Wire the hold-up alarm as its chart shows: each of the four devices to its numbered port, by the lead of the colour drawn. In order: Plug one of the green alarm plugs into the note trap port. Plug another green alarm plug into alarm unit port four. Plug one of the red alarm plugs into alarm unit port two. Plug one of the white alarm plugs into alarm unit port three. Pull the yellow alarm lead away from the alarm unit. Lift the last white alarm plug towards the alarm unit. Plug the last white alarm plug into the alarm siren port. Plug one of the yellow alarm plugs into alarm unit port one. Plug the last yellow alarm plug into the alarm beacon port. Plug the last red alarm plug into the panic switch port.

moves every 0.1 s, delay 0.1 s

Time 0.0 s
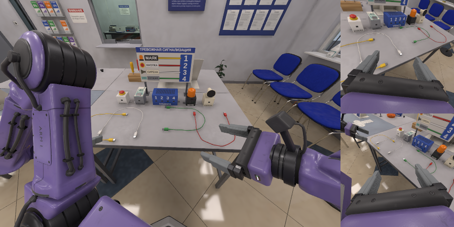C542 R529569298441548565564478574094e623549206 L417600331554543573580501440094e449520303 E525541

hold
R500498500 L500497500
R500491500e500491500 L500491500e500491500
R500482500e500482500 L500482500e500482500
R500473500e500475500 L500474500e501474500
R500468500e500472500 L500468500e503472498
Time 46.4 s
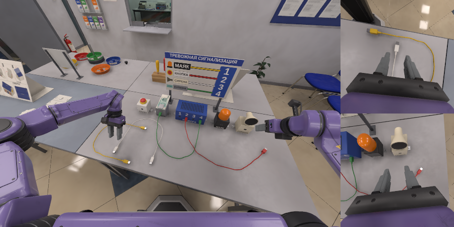C549 R608615325507587549599500485040e629599223 L423643329486587452404500528040e388570288 E500549

L499509495
L498509495
L499505497500500499500
hold
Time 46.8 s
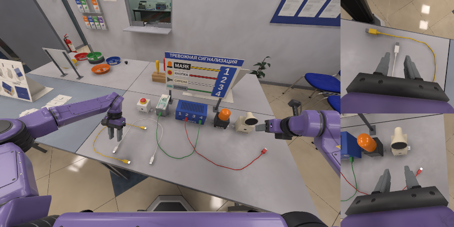C549 R608615325507587549599500485040e629599223 L422646328486587452404499528040e387571288 E500549

hold
hold
L499508494
L498517489
L498522486
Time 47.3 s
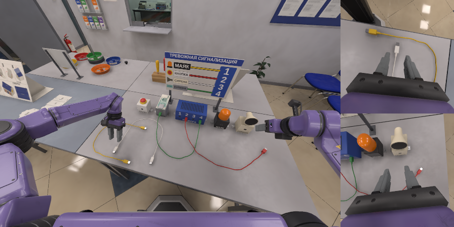C549 R608615325507587549599501485040e629599223 L422646327486587452404500528040e386571287 E500549

L498521487
L498518489
L498516491
L498514492
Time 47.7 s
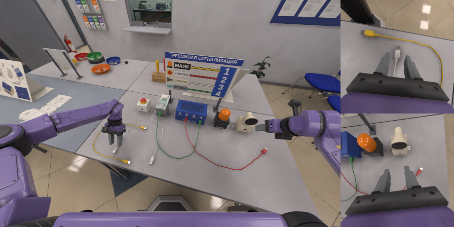C549 R608615325507587549599500485040e629599223 L422653323486587452404500528040e384575286 E500549

L498513493
L499509495
hold
hold
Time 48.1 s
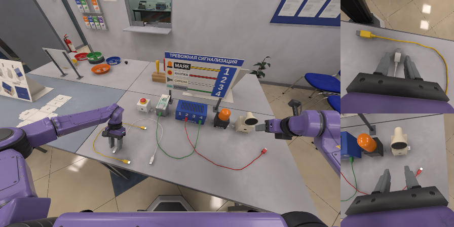C549 R608615325507587549599500485040e629599223 L421658320486587452404500528040e383577285 E500549

L500500500500500500460
hold
hold
hold
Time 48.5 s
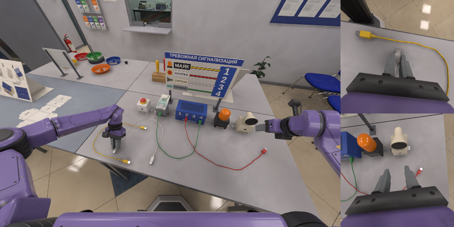C549 R608615325507587549599501485040e629599223 L421658320486587452404500528015e383577285 E500549

hold
hold
L502493501
L506484502500501500500
L515469504500508500500
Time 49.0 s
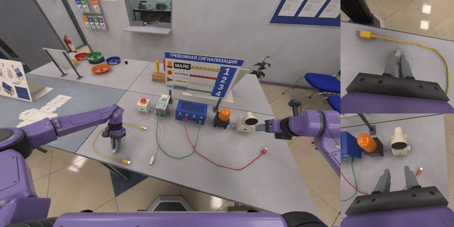C549 R608615325507587549599500485040e629599223 L421657320486587452404500528015e383577285 E500549

L523458506500516500500
L531456508500525500500
R501500500 L536462509500530501500
L540472509500533501500
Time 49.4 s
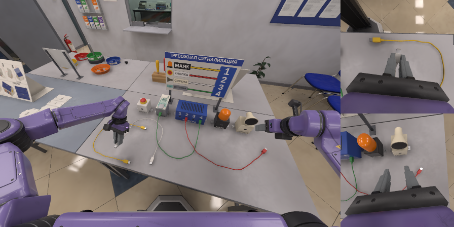C549 R608615325507587549599500485040e629599224 L429644323477587456411500546015e387570288 E500549

L542480510500534500500
L542488510500535500500
L542494511500534500500
L542497511500534500500
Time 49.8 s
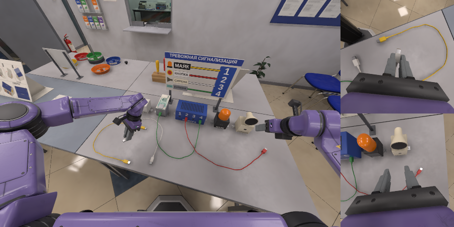C549 R608615325507587549599500485040e629599223 L443638326461587469437500578015e399563296 E500549

L542499510500534500500
L541500510500534500500
L540500510500534499500
L540500510500534499500
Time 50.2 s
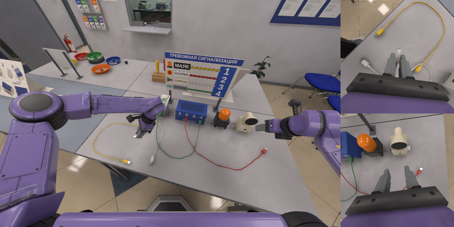C549 R608615325507587549599500485040e629599223 L458637330451586486473500596015e413559302 E500549

L540500510500535499500
L541500511500535500500
L541500511500535500500
L541500510501534500500
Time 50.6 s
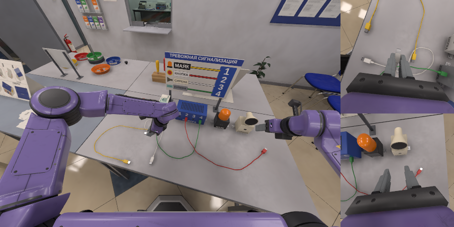C549 R608615325507587549599500485040e629599223 L472637333450586507514501599015e424557305 E500549

L541500510501534499500
L542500510500534499500
L543500510500534499500
L544500509500534499500
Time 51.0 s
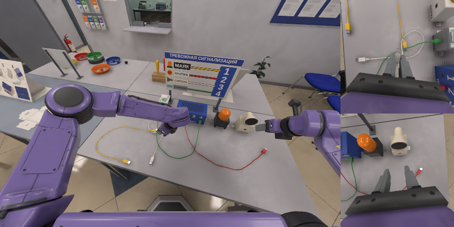C549 R608615325507587549599500485040e629599224 L486637337457586526552501585015e434556306 E500549

L545500509500534499500
L545500509500535500500
L546501509500535500500
L547501509501535499500e516501499
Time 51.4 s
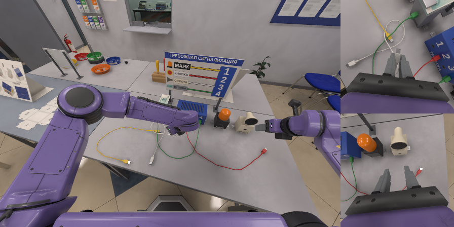C549 R608615325507587549599500485040e629599223 L501637340471587541582501557015e441556306 E500549

L549502510500534499500e515503499
L549504512500534499500e515510501
L550507515500534499500e514516502
L548514520500535499500e512522503
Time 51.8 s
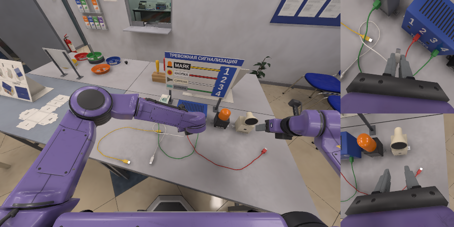C549 R608615325507587549599500485040e629599224 L518638344489587549598501520015e447558306 E500549

L543520525500534499500e512525503
L533524527500529499500e508527503
L522525527501522498500
L512521521501513498500
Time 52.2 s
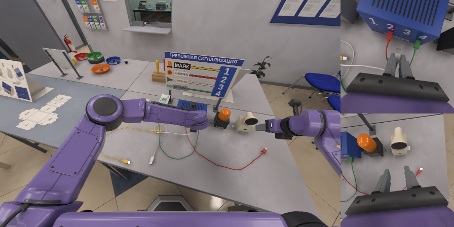C549 R608615325507587549599500485040e629598224 L532645351508587549598501482015e452565306 E500549

L506515515
L502508508
L500503504500500500500
hold
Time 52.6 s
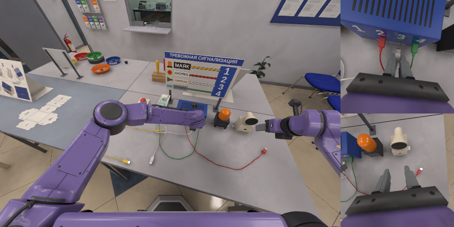C549 R608615325507587549599500485040e629598223 L535650356513586548597500474015e453572307 E500549

hold
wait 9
L500501501
L501501504
L502501506
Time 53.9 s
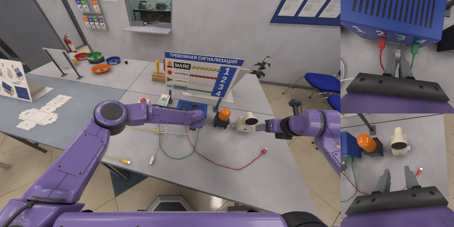C549 R608615325507587549599501485040e629598224 L535650357513587548597500474015e453572307 E500549

L502501507
L502501507
L501501507
L501500507
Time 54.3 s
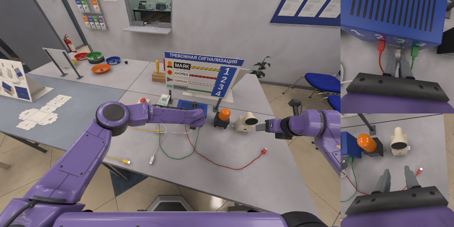C549 R608615325507587549599501485040e629598224 L535650359513587548597500474015e454573306 E500549

L501500507
L502500507
L502500507
L502500506
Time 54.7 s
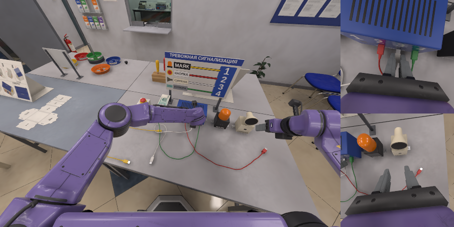C549 R608615325507587549599500485040e629598224 L536650361513587548597500474015e455574306 E500549

L502500508
L502501509
L502502510
L502502510
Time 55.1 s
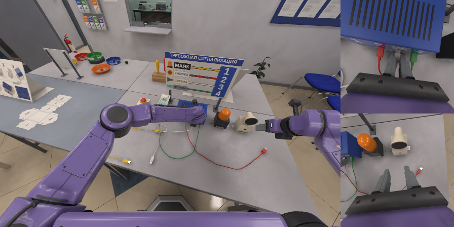C549 R608615325507586550599500485040e629599224 L537650363513587548597500474015e457575307 E500549

L503502511
L503502513
L503502514
L503503514
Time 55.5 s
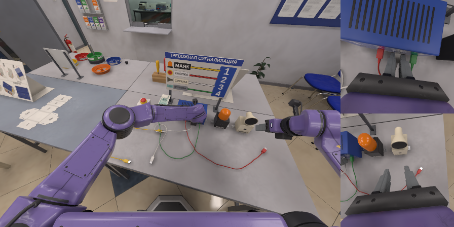C549 R608614325507586550599500485040e629599225 L537650365512587547597500475015e459576307 E500549

hold
hold
hold
L502502510
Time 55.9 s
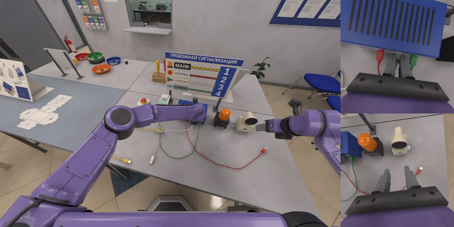C549 R608614325507586550599500485040e629599225 L538650366512588547597500474015e460576307 E500549

L501503505
L500503499
L499502498
hold
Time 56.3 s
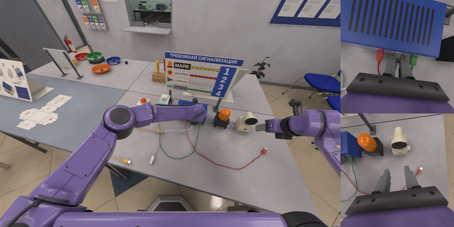C549 R608615325507587550599500485040e629599224 L537650365512587548597500474015e458576306 E500549

hold
L500502498500500500500
hold
hold
